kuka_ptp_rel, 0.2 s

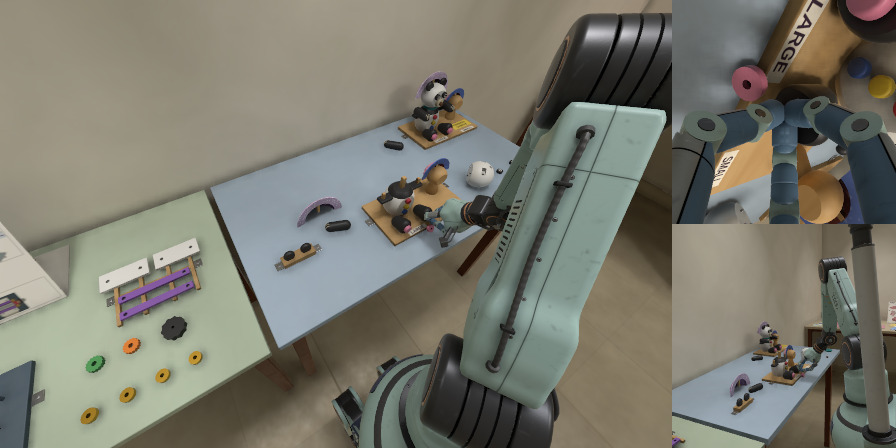R joints 59 31 127 100 37 -150, 326 -345 47, 61 -4 -79, 79 -2 62, 0, tips 0 -8 146, 7 4 145, -6 4 146. Torso joints 273. Base. Head -31 52. Camera 37 171 675, 53 -32 -79, -51 -86 0

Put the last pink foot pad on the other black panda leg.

PTP_REL {A1 0.32, A2 -0.52, A3 0.28, A4 -0.63, A5 0.09, A6 0.42}
